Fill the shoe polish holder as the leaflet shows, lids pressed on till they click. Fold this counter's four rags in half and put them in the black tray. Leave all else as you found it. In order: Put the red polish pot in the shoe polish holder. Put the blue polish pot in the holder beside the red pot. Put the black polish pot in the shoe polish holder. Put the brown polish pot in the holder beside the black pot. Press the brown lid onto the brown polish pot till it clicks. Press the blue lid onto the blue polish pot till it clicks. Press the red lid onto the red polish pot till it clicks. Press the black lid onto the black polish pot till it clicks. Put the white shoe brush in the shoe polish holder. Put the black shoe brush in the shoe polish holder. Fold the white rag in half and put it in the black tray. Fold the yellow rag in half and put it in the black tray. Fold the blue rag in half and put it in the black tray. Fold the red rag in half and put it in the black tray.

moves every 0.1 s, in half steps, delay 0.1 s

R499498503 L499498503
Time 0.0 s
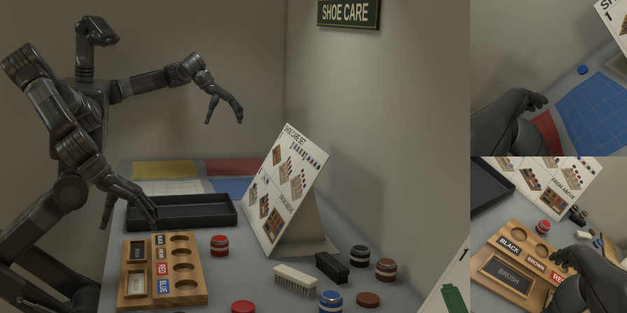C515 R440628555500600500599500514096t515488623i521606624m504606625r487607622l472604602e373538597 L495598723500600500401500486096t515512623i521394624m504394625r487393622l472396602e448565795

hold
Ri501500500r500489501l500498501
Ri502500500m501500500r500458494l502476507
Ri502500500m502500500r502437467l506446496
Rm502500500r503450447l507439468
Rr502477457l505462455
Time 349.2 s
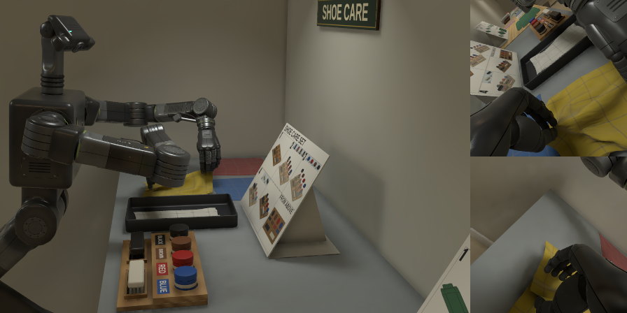C515 R432648697499600502486498599041t516521624i521576625m504579625r487579622l473580609e460605598 L478638710500600498486502599000t515459624i521444626m504445625r488450622l473448609e409600768

R498514496
R499510498
R499506498
R499504498
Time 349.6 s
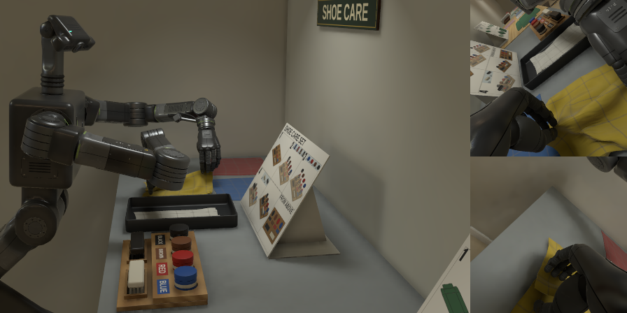C515 R432652697499600502486498599046t515517624i521578625m504578625r487579622l473580609e460607597 L478638710500600498486502599000t515459624i521444626m504445625r488450622l473448609e409600768

Rt500497500i500503500m500503500r500502500l500503500
R498502496t500496500
R499502494t500495501r500503500
R500502491t500492501i500503500m500503500r500503500l500503500
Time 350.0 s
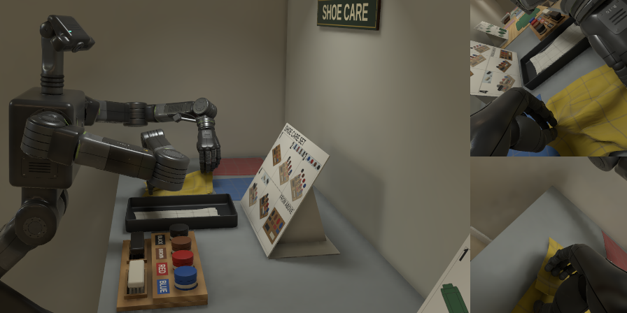C515 R432652697499600502486498599049t515516624i521580625m504580625r487580622l473583609e460607598 L478638710500600498486502599000t515459624i521444626m504445625r488450622l473448609e409600768

R501502488i500502500m500502500l500502500
R500502487t500487500i500504500m500504500r500504500l500503500
R500502487t500489500i500501500m500501500r500501500l500501500
R501502488t500484499i500505500m500505500r500505500l500504500
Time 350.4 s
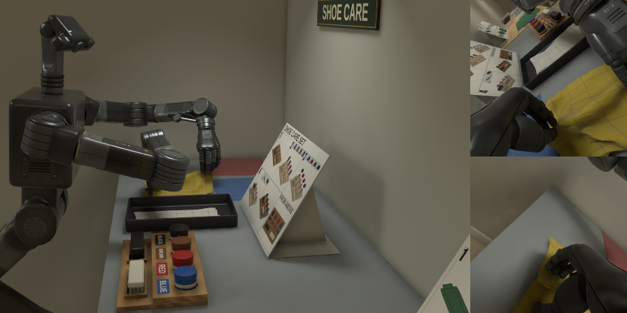C515 R432652696499600502486498599056t515513624i521583625m504584625r487584622l472586609e460607596 L478638711500600498486502599000t515459624i521444626m504445625r488450622l473448609e409600768

R501502488t500488499i500502500m500502500r500502500l500501500
R499502489t500484499i500506500m500506500r500506500l501503499
R499502489t500489499i500504500m500504500r500504500l500503499
R499502489t500488499i500506500m500506500r500506500l500505499
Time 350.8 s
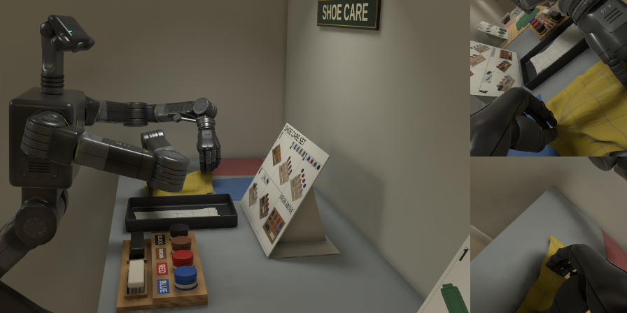C515 R432652695499600502486498599073t515500624i521588625m504588625r487589622l473589609e460607595 L478638710500600498486502599000t515459624i521444626m504445625r488450622l473448609e409600768

R500500491i500504500m500504500
R500500491t500491499i500505500m500505500r500505500l500505498
R500500491i500504500m500505500r500504500l500505498
R499500489t500495499i500505500m500505500r500505500l499506497
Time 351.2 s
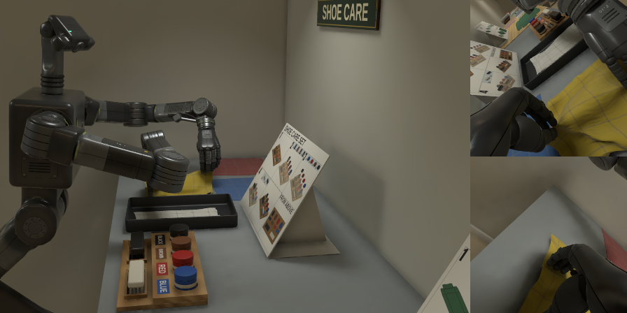C515 R433652693499600502486498599088t515490623i521594625m504594625r487595622l473594607e460607594 L478638710500600498486502599000t515459624i521444626m504445625r488450622l473448609e409600768

R500500491t500497499i500505500m500506500r500505500l500504498e502492495
R500500491m500506500r500504500l500504498e502492495
R500500491i500503500m500507500r500504500e500496496
R500500491t500497499i500503500m500507500r500504500l499505498
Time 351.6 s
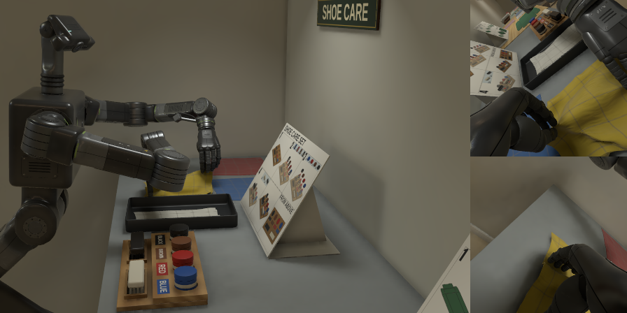C515 R433652692499600502486498599096t515488623i521600625m504600625r487600622l473598605e460606593 L478638710500600498486502599000t515459624i521444626m504445625r488450622l473448609e409600768

R500500491t500499500r500502500
R500500491t501496498i500503499m501508499r500504500l500504498
R500500491
Rt501496498m500501500l500502499
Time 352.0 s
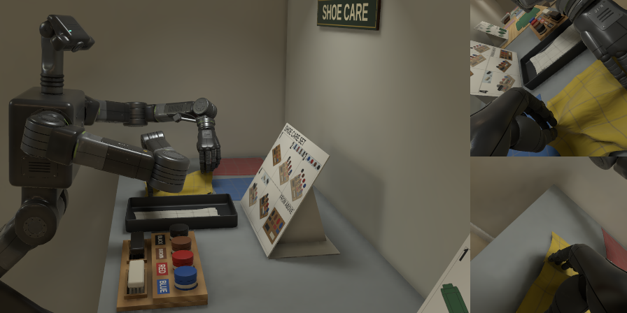C515 R433652691499600502486498599096t515487622i521603625m504608625r487605622l472603603e460606591 L478638711500600498486502599000t515459624i521444626m504445625r488450622l473448609e409600768

R497500495t500499500m500497501
Rt500502502i500504499
Rt500503502m500496501
Rt500504501i500504498
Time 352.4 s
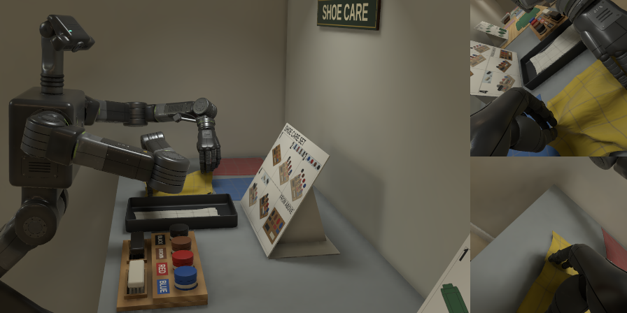C515 R433653690499600502486498599096t515486622i521604625m504608625r487606622l472604602e460606590 L478638710500600498486502599000t515459624i521444626m504445625r488450622l473448609e409600768

Rt500503501i500501500m500496500
R499498498i500497501m500498500r501498500l500499501
R498492501t500505502i500498501m500496500r501499500
R498486505t500506502i500496501m500496500r500498500l500498501
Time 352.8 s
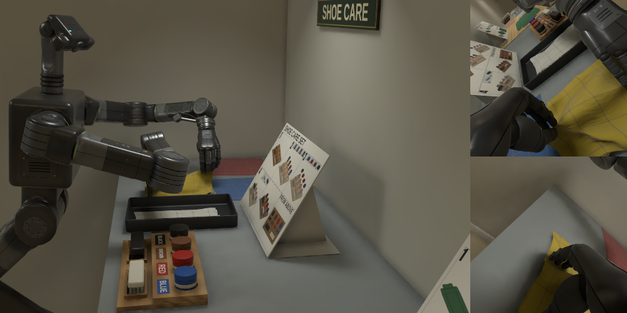C515 R433652690499600502486498599096t515487623i521605625m504606625r487605622l472603603e460606590 L478638710500600498486502599000t515459624i521444626m504445625r488450622l473448609e409600768

R499484507t500510502i500495501m500499500r500494500l500496502
R498488505t500517503i499491502m500498500r500494500l500496502
R497492506t500501500i500497500m500497500r500499500l500501499
R495494507t500500499i500497499m500495500r500497500l500499501
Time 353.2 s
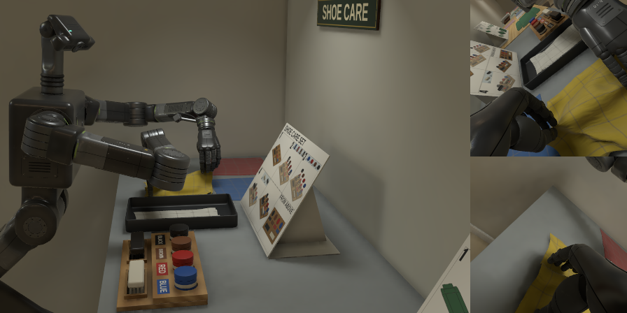C515 R433650692499600502486498599084t515501626i521597626m504603625r488600622l472599605e461605592 L478638710500600498486502599000t515459624i521444626m504445625r488450622l473448609e409600768

R497496508i500499499m500495500r500496500l500496502
R497496506t500501499i500496500m500495500
R497498506t500503499i500495500m500495500r500496500l501494503
R497498506t500504500i500495500m500495500r500496500l501494503
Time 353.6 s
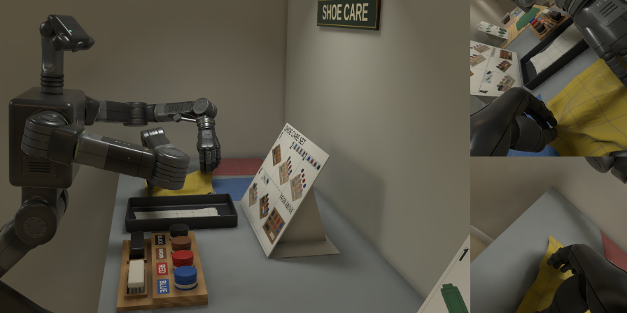C515 R433650693499600502486498599081t515499624i521594626m504596625r488596622l472596606e461605594 L478638710500600498486502599000t515459624i521444626m504445625r488450622l473448609e409600768

R497498508t500505500i500496500m500495500r500496500
R497498506t500506500i500495500m500495500r500496500l500496501
R498498505i500495500m500495500r500496500l500497500
R498500505t500505500i500495500m500495500r500496500l499497500
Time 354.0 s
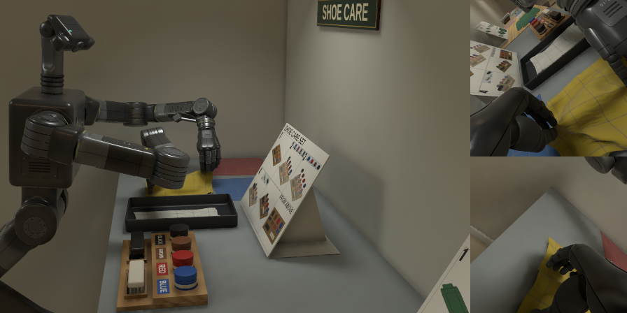C515 R432650695499600502486498599068t515505624i521587625m504590625r488591622l473588610e460605595 L478638710500600498486502599000t515459624i521444626m504445625r488450622l473448609e409600768

R497502504t500505500i500496500m500495500r500496500l499499499
R497506504m500495500r500496500l499502499
R498508501t500508500i500496500m500498500r500496500l499503498
R497508499t500501500i500499500m500498500r500498500l499506498
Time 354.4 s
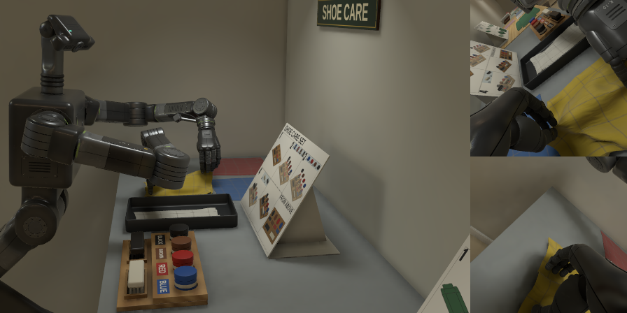C515 R432651696499600502486498599056t515512624i521582625m504584625r488585622l473582611e460606597 L478638710500600498486502599000t515459624i521444626m504445625r488450622l473448609e409600768

R499506498i500501500r500498500l499503498
R499504498t500495500i500504500m500502500r500501500l500500499
R500504496t500495500l499505498
R500504491t499494500r500502500l500501499
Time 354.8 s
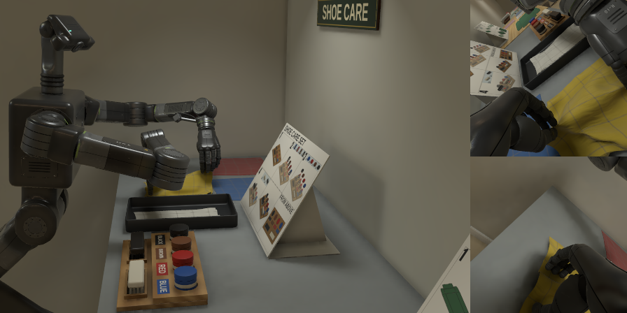C515 R432652697499600502486498599057t516512624i521584625m504584625r488585622l474581611e460606597 L478638710500600498486502599000t515459624i521444626m504445625r488450622l473448609e409600768

R501504488t499491500i500503500m500503500r500503500l499509498
R501504488i500502500m500501500r500502500
R501504488t499485500i500505500m500504500r500505500l499507498
R502504486t499487500i500501500m500501500r500501500l499504499
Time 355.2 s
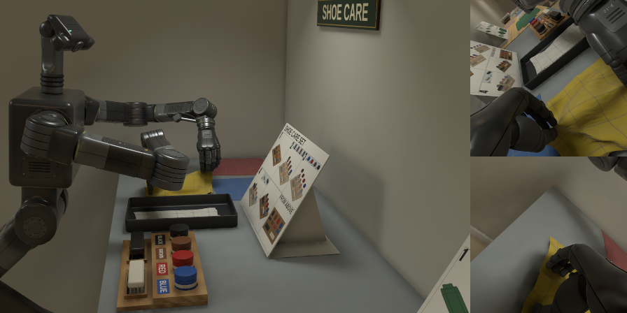C515 R432652696499600502486498599060t515511624i521587625m504587625r488587622l473588610e460606596 L478638711500600498486502599000t515459624i521444626m504445625r488450622l473448609e409600768

R502504486t500482499i500505500m500506500r500505500l499507498
R502504486t500486499i500502500m500502500r500502500l499505498
R501504488t500482497i500506500m500506500r500506500l500507497
R501504488t500486497l500505498
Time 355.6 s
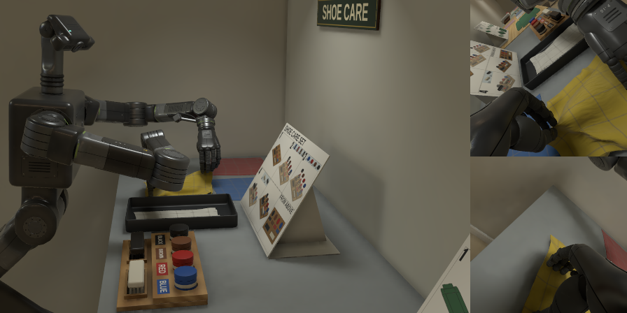C515 R433652694499600502486498599077t514500625i521591626m504591625r488592622l473591609e460606595 L478638710500600498486502599000t515459624i521444626m504445625r488450622l473448609e409600768

R499502489t501486497i500506500m500506500r500506500l500507497
R499502489m500505500l499505498
R500500491t501494499i500504500m499507500r500505500l499505498
R500500491t500503501i500504500m500507500r500504500l499505498
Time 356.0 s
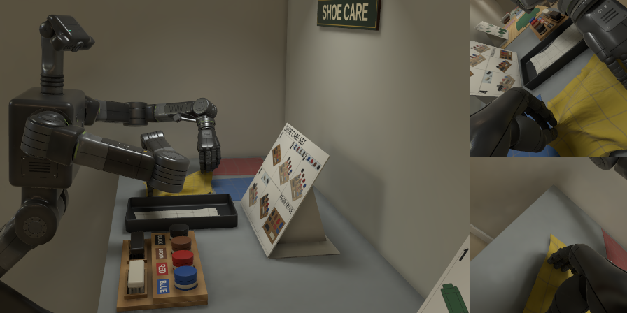C515 R433653693499600502486498599096t515484622i521598626m504597625r488598622l472597606e460606593 L478638710500600498486502599000t515459624i521444626m504445625r488450622l473448609e409600768

R500500491i500504500m499509500r500505500l500504498
R500500491i500505499m500511500r500506500l500505497
R500500491t500503501m500510499
R500500491t500503501m500507499l500502499
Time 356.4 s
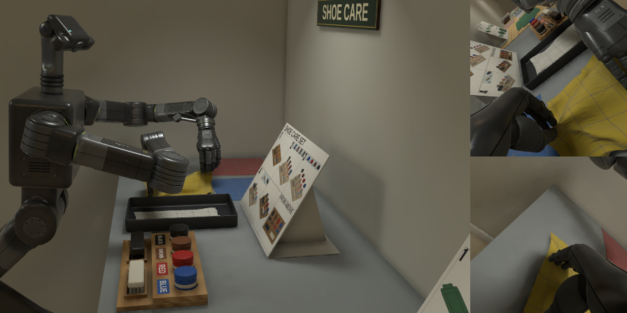C515 R433653691499600502486498599096t515486622i521604625m504608625r488605622l472602603e460607592 L478638710500600498486502599000t515459624i521444626m504445625r488450622l473448609e409600768

R499500494m500499500
Rt500502501m500496501
Rm500495501
hold
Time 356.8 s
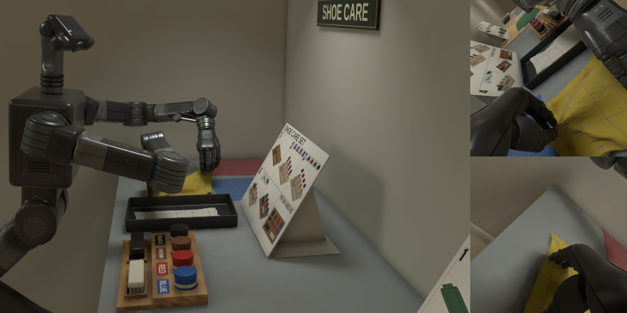C515 R433652691499600502486498599096t515488623i521605624m504608625r488607622l472604602e460606591 L478638710500600498486502599000t515459624i521444626m504445625r488450622l473448609e409600768

hold
R499494498t500502501i500499501m500499500r500498500l500498501
R500490500t500510502i500495501m500496500r500494500l500496502
R500486504t500523504i500487503m500492500r500493500l500496502
R499486507t500527504i500485504m500490501r500493499l500496502
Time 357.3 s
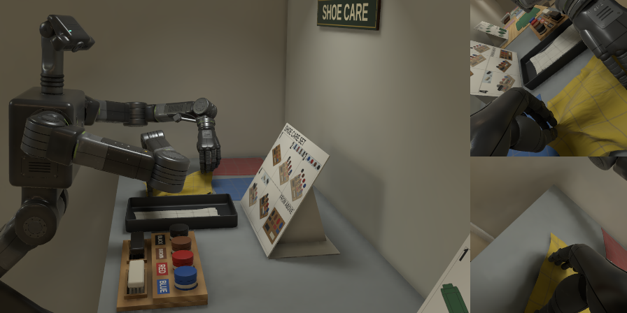C515 R433652691499600502486498599094t515494625i521601625m504604625r488602622l472601604e460606591 L478638710500600498486502599000t515459624i521444626m504445625r488450622l473448609e409600768

R498488510t500495499i500499500m500499500r500500499l500503499
R498492510t500488497i500503498m500497500r500497500l500500501
R500496509m500497500r500497500
R500498509t500499498i500500499m500496500r500494500l501493503
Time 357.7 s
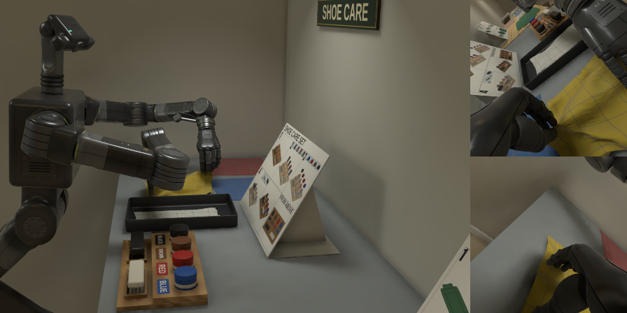C515 R433650693499600502486498599082t515499626i521595626m504598626r488598622l472601604e461605593 L478638710500600498486502599000t515459624i521444626m504445625r488450622l473448609e409600768

R500498509t500501499i500497499m500496499r500495500
R498498510t500503500i500496500m500496500r500495500l500495502
R498498510t500505500i500495500m500495500r500495500l499497501
R498498510i500494500m500495500r500495500l499496501
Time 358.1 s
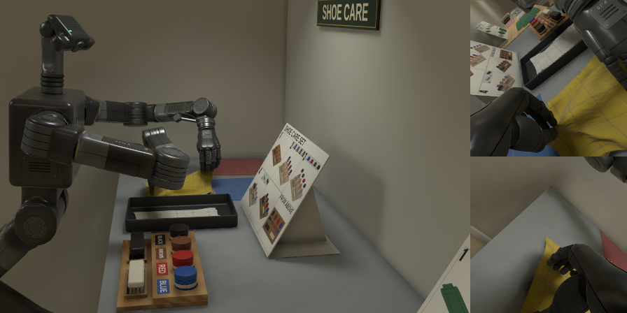C515 R433650695499600502486498599077t515500625i521592625m504592625r488591621l473590609e460605595 L478638710500600498486502599000t515459624i521444626m504445625r488450622l473448609e409600768

R500498509t500504500m500495500r500495500
R502498508t500506500i500495500m500495500r500495500l500499499
R500498509t500504500i500495500m500495500r500495500l499501499
R500498509t500506500i500495500m500495500r500495500l499502498
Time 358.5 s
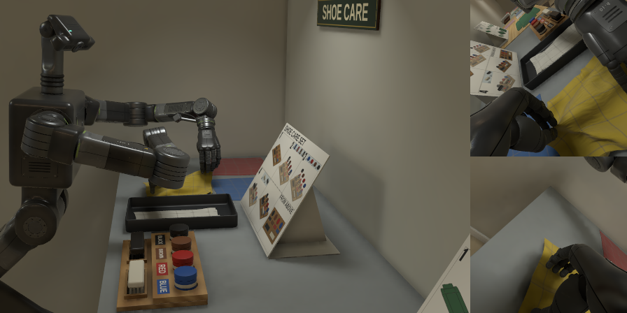C515 R434650697499600502486498599064t515507625i521586625m504586626r488585621l473583611e460605597 L478638710500600498486502599000t515459624i521444626m504445625r488450622l473448609e409600768

R499500507i500495500m500495500r500495500
R500502504t500504500i500496500m500495500l500507498
R498504501t500504500
R497506499t500505500i500497500r500496500l500499500
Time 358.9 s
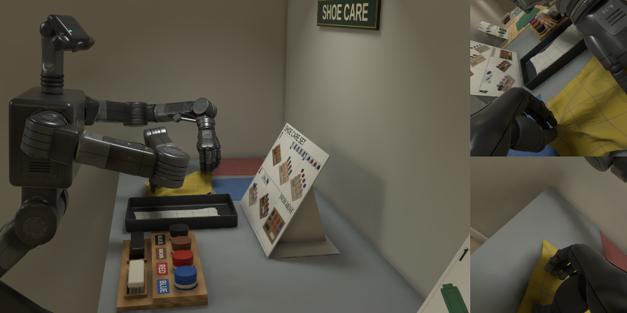C515 R434651699499600502486498599053t515512625i521580625m504580626r488579621l472589609e460605599 L478638710500600498486502599000t515459624i521444626m504445625r488450622l473448609e409600768

R497506499t501513498i500493499m500496499r500495500l500499500
R499506498t500501500i500499500m500499500r499500500l500496500
R499504498i500502500m500501500r500503500l500495500
R498504496t499497501i500502501m500500501r500502500l499494500
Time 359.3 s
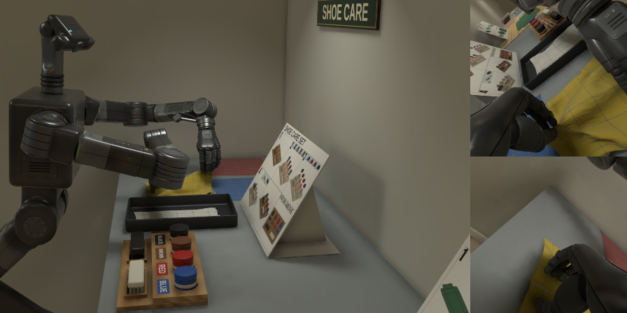C515 R434652699499600502486498599042t516519624i521576625m504577625r487577621l473586609e460606599 L478638710500600498486502599000t515459624i521444626m504445625r488450622l473448609e409600768

R499502498t499498500m500499500l500496500
R497502499t499500500i500498500m500497500r500497500
R499502503t500502500m500499500r500494500l500494500
R499502503t501509499i500495499m500498499r500494500l500493500
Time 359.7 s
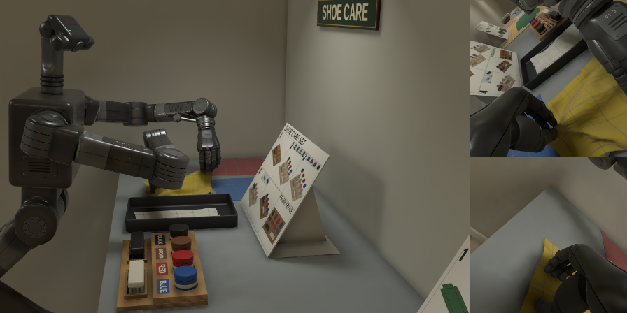C515 R434652700499600502486498599043t515518624i521577625m504576625r488577622l472581609e460606599 L478638710500600498486502599000t515459624i521444626m504445625r488450622l473448609e409600768

R499502503t500501500i500499500m500499500r500497500l500497500
R497502504t500511498i500495499m500497499r500497500l500496500
R498502505t500499500i500499500m500498500r500499500l500498500
R498502505t500505500i500498500m500499500r500498500l500496500
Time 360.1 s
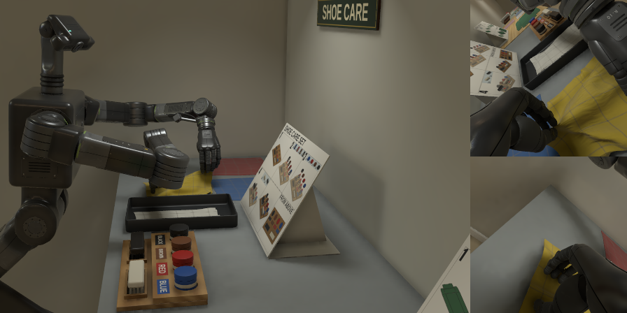C515 R434652700499600502486498599039t515519624i521572625m504574625r488571622l472574609e459606600 L478638710500600498486502599000t515459624i521444626m504445625r488450622l473448609e409600768

Rt501518497i500492499m500496499r500498500
Rt500505500i500498500m500497500r500501500l500501500
Rt501513498i500496500m500497500r500497500l500498500
Rt500496501i500503501m500500501r500501500l500502500
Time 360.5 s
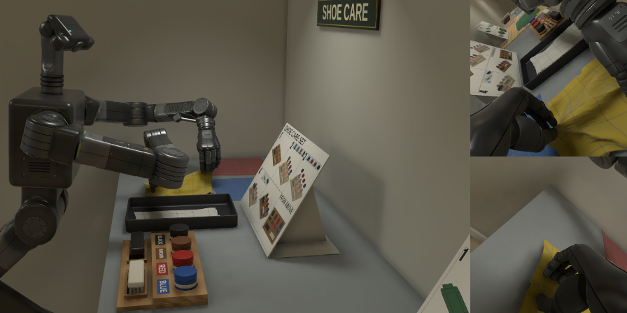C515 R434652701499600502486498599028t515526623i521568625m504571625r488570622l472572609e459606601 L478638710500600498486502599000t515459624i521444626m504445625r488450622l473448609e409600768

Rr500501500
Rt499496501i500501500r500501500l501500500
Rt500501500i500499500m500499500r500496500l500495500
R499502494t500507499i500496499m500498499r500494500l500494500
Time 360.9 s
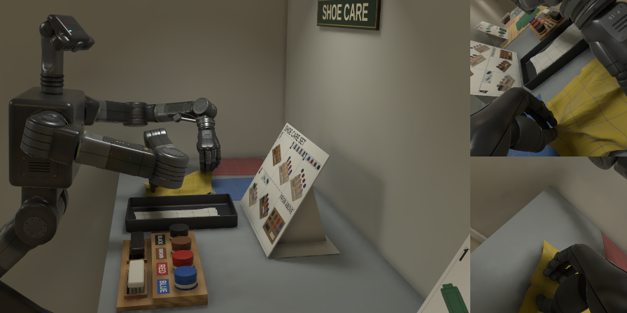C515 R434652701499600502486498599030t515525624i521569625m504571625r488570622l472572609e459606601 L478638711500600498486502599000t515459624i521444626m504445625r488450622l473448609e409600768

Rt501516496i500491498m500496498
R498502492t502525492i500487497m500493498
R499500494t500495501i500500501m500497501r500501500l500501500
R499498494t500500501i500500501m500499501r500498500l500497500
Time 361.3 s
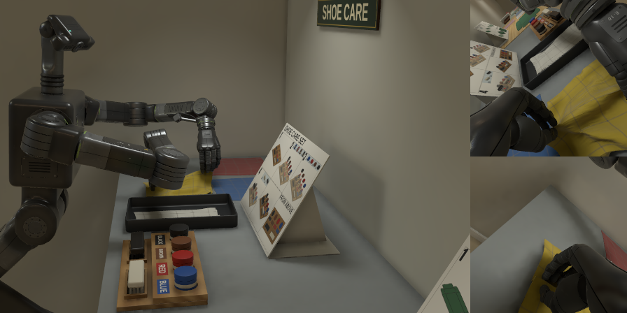C515 R434653700499600502486498599004t516543619i521559623m504565623r488565622l472567609e459607600 L478638710500600498486502599000t515459624i521444626m504445625r488450622l473448609e409600768

R499498494t501510497i500494498m500496499r500497500l500496500
R501500493t502524491i499488496m500494498r500496500
R499498494t502516493i499491497r500497500l500497500
Rt501507498i500495499m500497500r500497500l500497500
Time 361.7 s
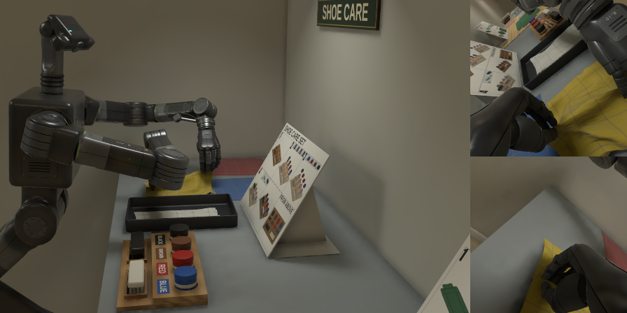C515 R434653700499600502486498599000t516545620i521558623m504561623r488562622l472564609e459607599 L478638710500600498486502599000t515459624i521444626m504445625r488450622l473448609e409600768

Rt500501500i500497500m500500501r500497500
R499498498t500498501i500498500m500501501r500497500l501498500
Rt500496502r500497500l501498500
Rt500495502i500499500m500501501l500498500
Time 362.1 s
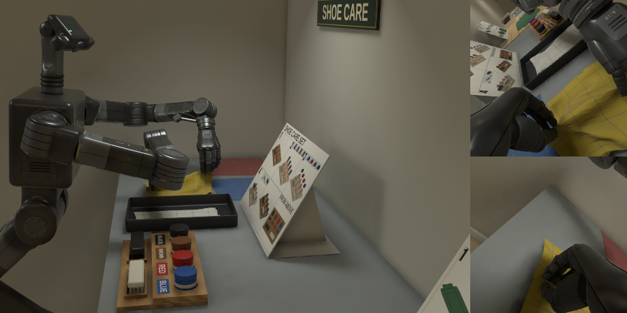C515 R434652699499600502486498599002t516543621i521558624m504561624r488558622l473560609e459607599 L478638710500600498486502599000t515459624i521444626m504445625r488450622l473448609e409600768

Ri500500501
Rt500497502i500501501
Rt500495502i500502501r500502500l500502500
R498498501r500501500l500501500
Rt500501500i500499500m500499500r500498500l500498500e501492506
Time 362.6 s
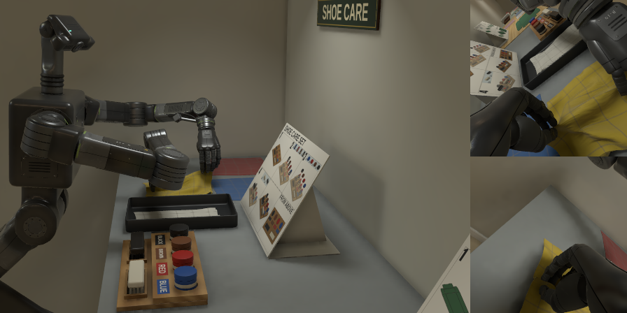C515 R434652699499600502486498599005t516539623i521558625m504561625r488558622l472560609e459607599 L478638710500600498486502599000t515459624i521444626m504445625r488450622l473448609e409600768

R498498501t500507498i500495499m500497500
Rt501515494i500492497m500496498
R498498501500500500500t501515494i500492497m500495498r500498500l501498500
Rt502515494i500491497
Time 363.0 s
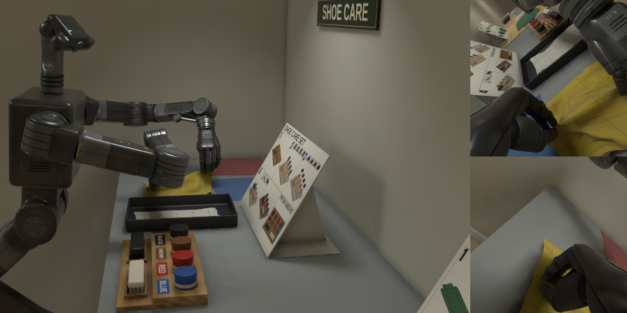C515 R434652700499600502486498599000t516542622i521556624m504558624r488555622l472557609e460606600 L478638710500600498486502599000t515459624i521444626m504445625r488450622l473448609e409600768

R497496499t503521490i499487495m500495499l500499500
Rt503522489i499486494m500495498
Rt502521490i499486495r500499500l500499500
Rt502519491i499487495
Rt502517493i499488496m500496499r500499500l500499500
Rt501515494i499489496m500497499r500499500l500499500
Rt501513494i499490496
